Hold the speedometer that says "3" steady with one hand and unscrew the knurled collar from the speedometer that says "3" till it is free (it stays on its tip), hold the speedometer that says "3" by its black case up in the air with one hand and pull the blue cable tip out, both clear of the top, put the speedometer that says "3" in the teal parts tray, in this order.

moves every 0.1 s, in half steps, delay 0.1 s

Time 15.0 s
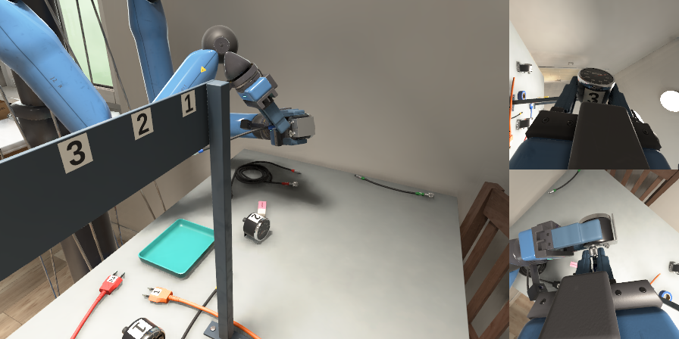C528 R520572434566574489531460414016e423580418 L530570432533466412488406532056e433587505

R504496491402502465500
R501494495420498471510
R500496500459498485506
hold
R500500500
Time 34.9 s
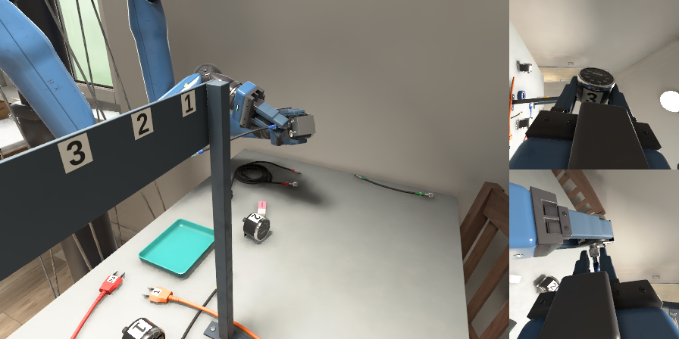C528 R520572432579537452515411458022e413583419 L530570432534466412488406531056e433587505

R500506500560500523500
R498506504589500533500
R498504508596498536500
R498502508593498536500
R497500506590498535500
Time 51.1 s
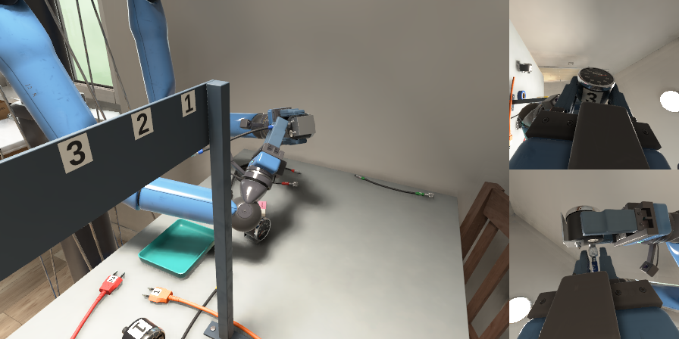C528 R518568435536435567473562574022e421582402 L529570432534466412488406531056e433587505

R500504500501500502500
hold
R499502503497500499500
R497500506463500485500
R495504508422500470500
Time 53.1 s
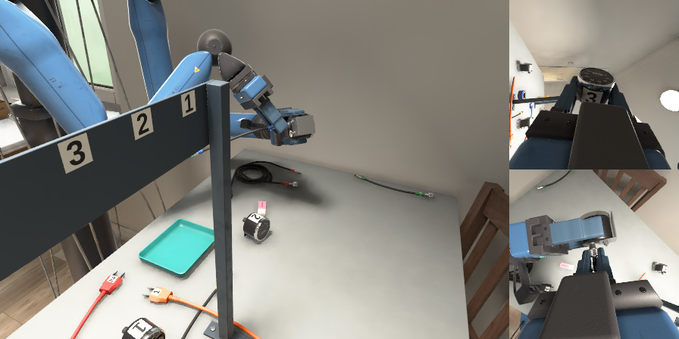C528 R519572433570568479529446421015e419582419 L529570432533466412488406531056e433587505

R500498493414500469500
R498498497450498483500
R495502496
hold
hold
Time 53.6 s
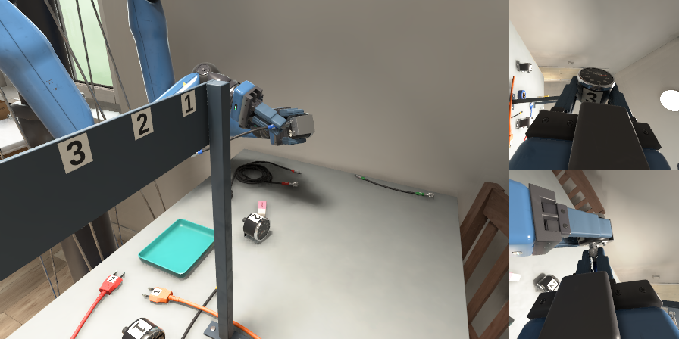C528 R519571432580537452515411457015e412583419 L529570432533466412488406531056e432587505

hold
hold
hold
R497504499500502500510
R497504499500502500507
hold
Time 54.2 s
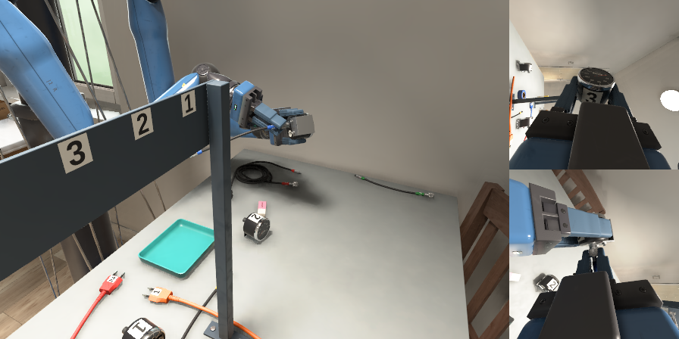C528 R519571432580537452515411457015e412583419 L529570432533466412488406531056e432587505

hold
hold
hold
R501502502509500504500
R504504502548500518500
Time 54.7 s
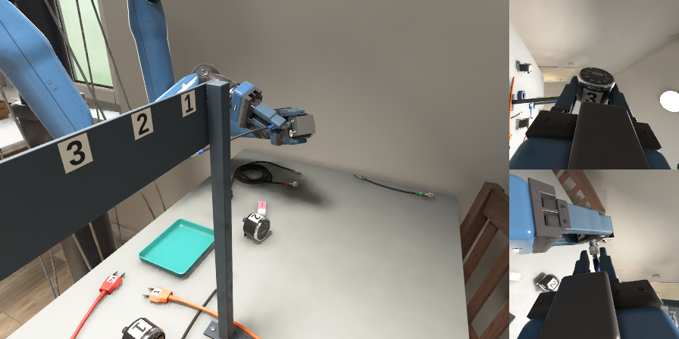C528 R518572431579537451515411457022e412583419 L529570432534466412488406531056e433587505

R506506506583498530500
R502506508593498536500
R498504508593498536500
R496502509590498535500
R495500508590498535500
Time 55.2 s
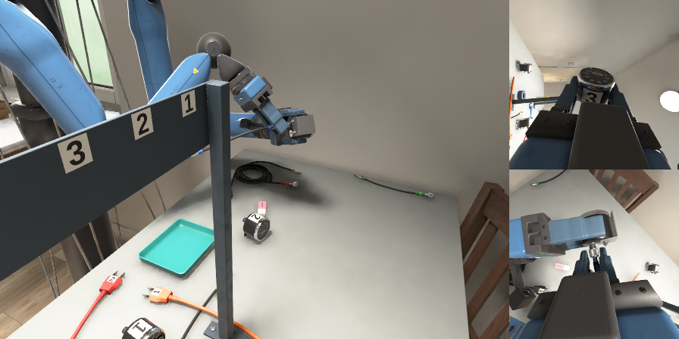C528 R519573433565576493532465412022e424580416 L530570432534466412488406531056e433587505

R495498508590500535500
R495498508590500535500
R497498506590498535500
R497496506596498536500
R497494506605500540500
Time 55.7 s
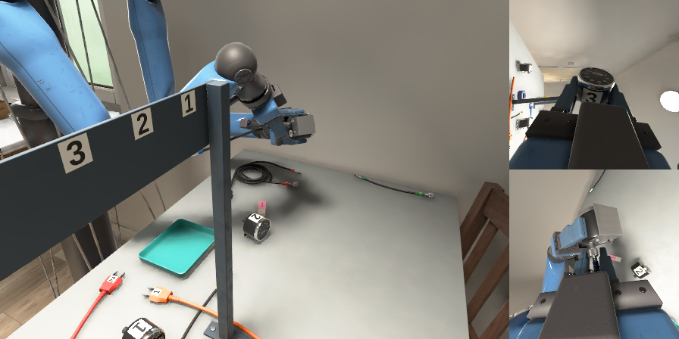C528 R518572435537565567529560425022e430578400 L529570432534467412488406531056e433587505

R499492505611500542500
R499490503611500542500
R498490501612500543500
R500492500612500543500
R502494499609500543500
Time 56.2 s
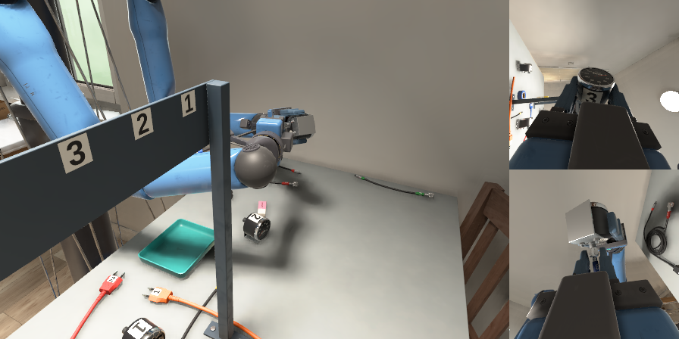C528 R518569436525484596494598518022e424581398 L529570432534467412488406531056e433587505

R502496496606500542500
R502500496582502533478
R501504497538502517500
hold
R500502500
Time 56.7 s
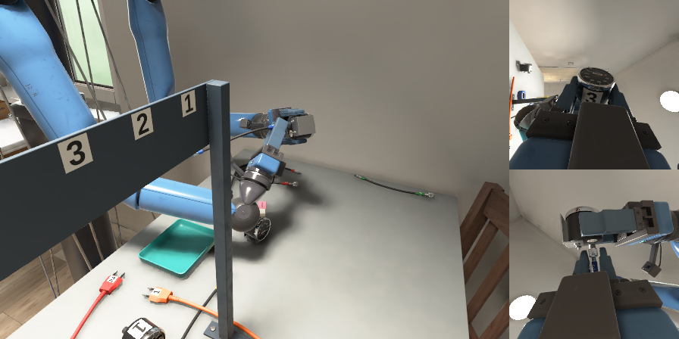C528 R518568435536435566472560575022e421582402 L529570432534466412488406531056e433587505

R498502501500500500500
hold
R499500505476500491500
R498502508434500474500
R497506506403500462500
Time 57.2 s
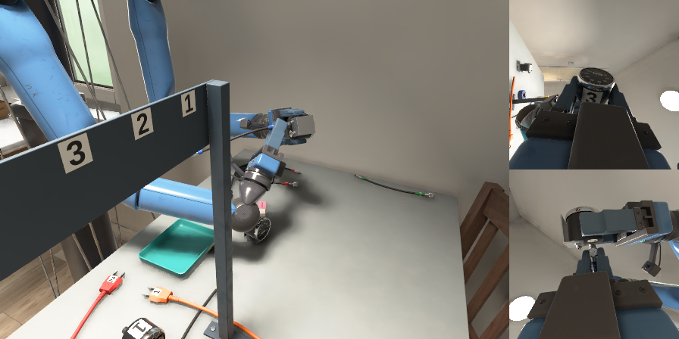C528 R518569435535439571474566570015e421582402 L529570432533466412488406531056e433587505

R496508505394500458500
R498510504394500458500
R498512504392500459500
R499512503392500459500
R500510500391500457500
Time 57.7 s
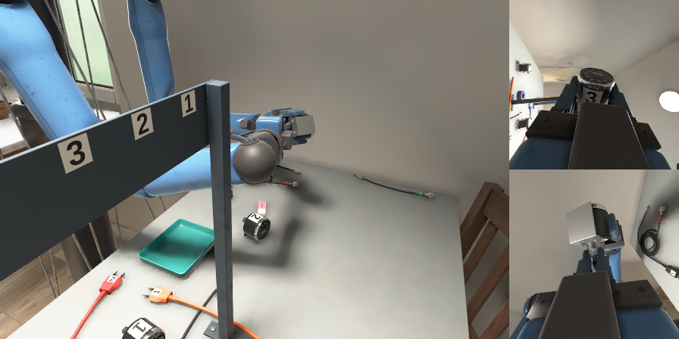C528 R518571436527526593512595470015e428579398 L529571432534466412488406532056e432587505

R502510496395500460500
R503508494402500465500
R502506492408500466500
R502506492411500467500
R502506492412500469500
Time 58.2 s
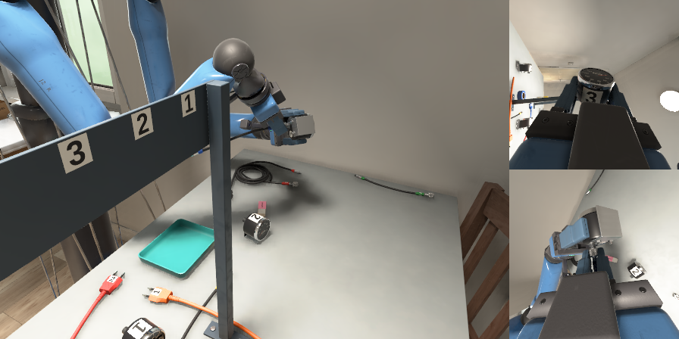C528 R518572434549579537534521408015e429579409 L529570432533466412488406532056e433587505

R502504492412500469500
R504502491409502468500
R504502491406502467500
R504500491402502465500
R502498492404500464500
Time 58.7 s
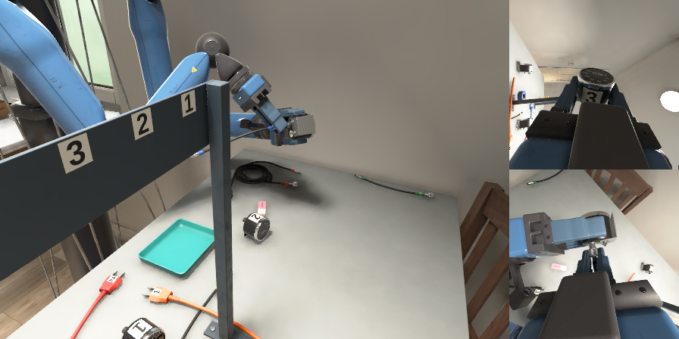C528 R519572432572562470526436428015e417582419 L530570432534467412488406531056e433587505

R498500497437500477500
R495502496477500493500
hold
R501504497
hold
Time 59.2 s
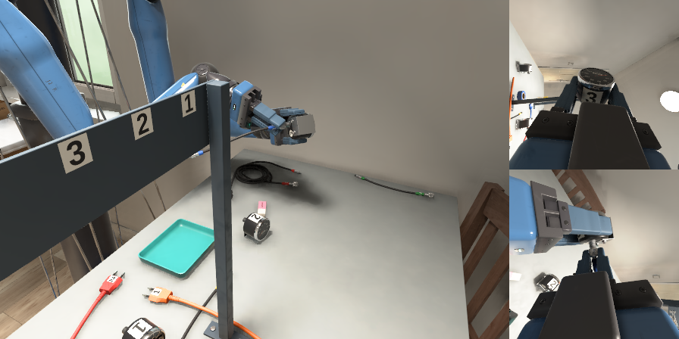C528 R518571432579537452515411457015e412583419 L530570432534466412488406531056e433587505

hold
hold
R502504499500500500510
R502504499500500500509
hold
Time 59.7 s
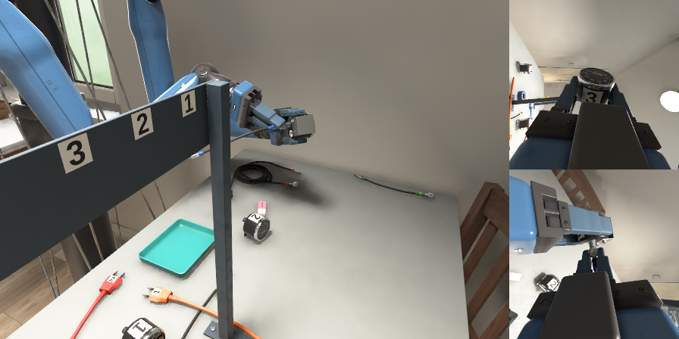C528 R518571432580536452515411457016e412583419 L530570432534466412488406531056e433587505

hold
hold
R498500501509500504500 L499500498508500502500
R497500502518500508500 L499502498518500508500
R495500503530500512500 L498506501530500512500
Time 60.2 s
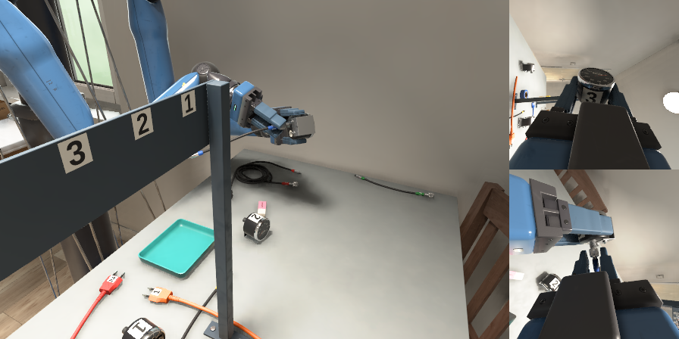C528 R518572432578542454517414451024e413583419 L529570432534473410491404525056e432587505

R492502502540498516500 L498508501539500514500
R492500502544498516500 L498506501541500515500
R494500501544500516500 L498506501544500516500
R494500501543500518500 L499508503544498516500
R494498501543500518500 L500508504542498517500
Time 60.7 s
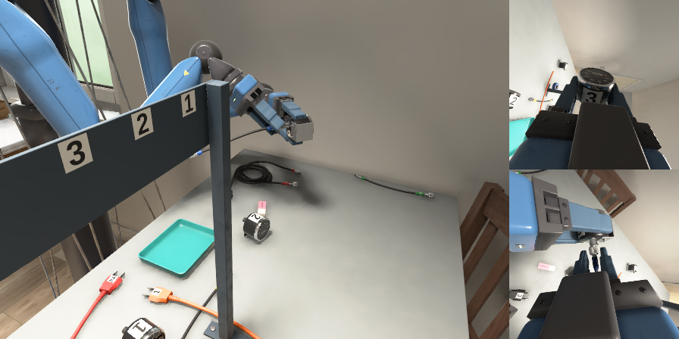C528 R516572432570568477529444422024e419582418 L529573432536516408504401485056e434587505

R494496501544500516500 L499506505542500517500
R493498500545500517500 L498506504545500517500
R493498500545500517500 L498506504545500517500
R493496500544500516500 L497506506542500517500
R495498499536500514500 L497502506533498513500
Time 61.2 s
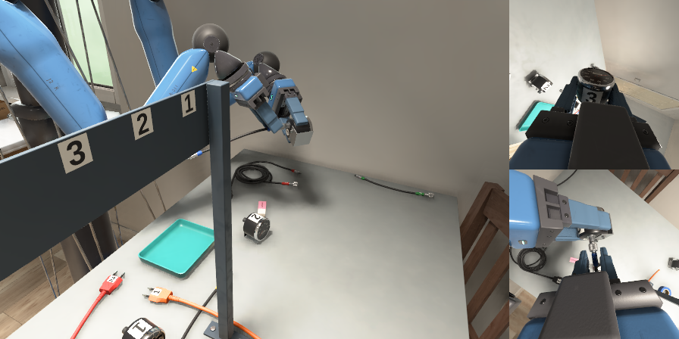C528 R515571432558581510534487407024e425580413 L529575434530557424519418446056e447585500

R497498499525498511476 L498498504524500509500
R497498502513498506500 L499498503515500505500
R498498501505500501500
hold
L498498501
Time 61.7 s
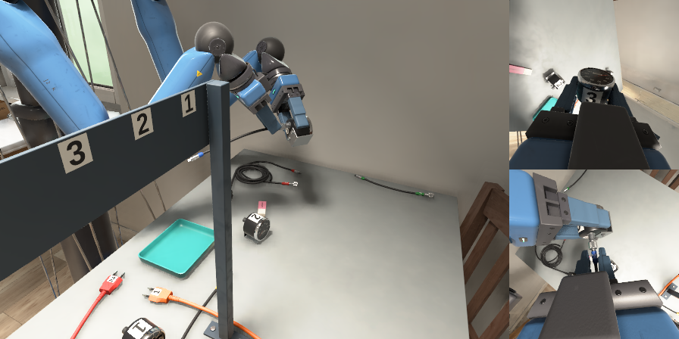C528 R514571432554582520535500406010e427580411 L529575434528568432523426436056e452583497

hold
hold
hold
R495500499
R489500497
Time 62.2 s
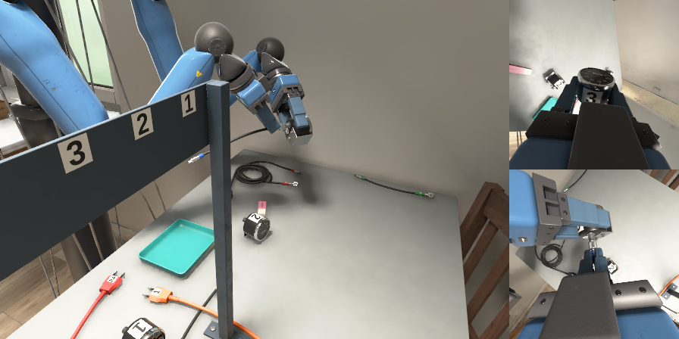C528 R514571432554581520535500406009e426580411 L529575434528567432523426437056e452583497

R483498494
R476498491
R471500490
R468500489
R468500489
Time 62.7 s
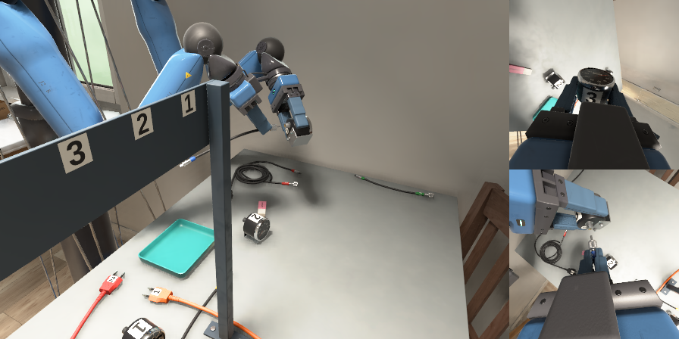C528 R508571430554581520535500406009e423581410 L529575435528567432523426437056e452583497

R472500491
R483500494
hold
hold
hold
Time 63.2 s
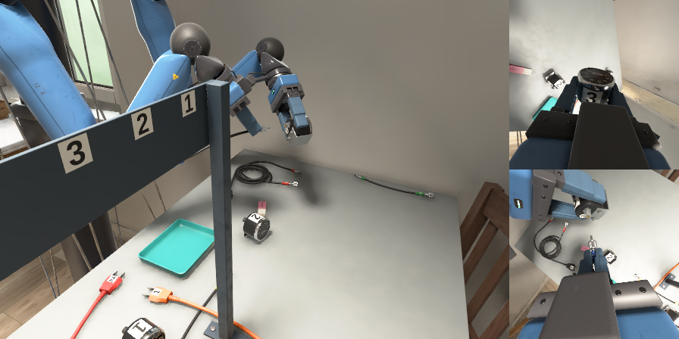C528 R504571428554582520535500406009e419583409 L529575434528567432523426437056e452583497

hold
hold
hold
hold
hold
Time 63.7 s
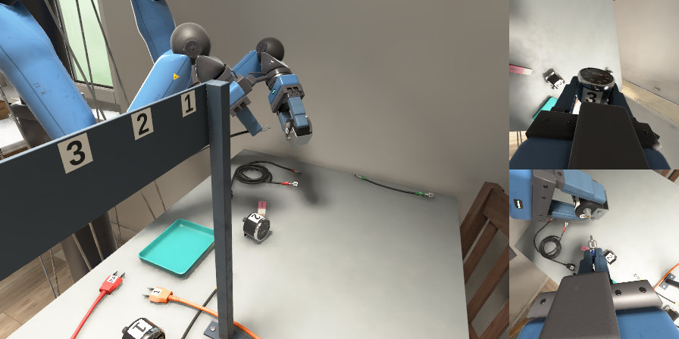C528 R504571428554582520535500406009e419583409 L529575434528567432523426437056e452583497

R502500499
R517510493500498500500
R536524486500496500500
R556540476500494500500
R571552470500492500500
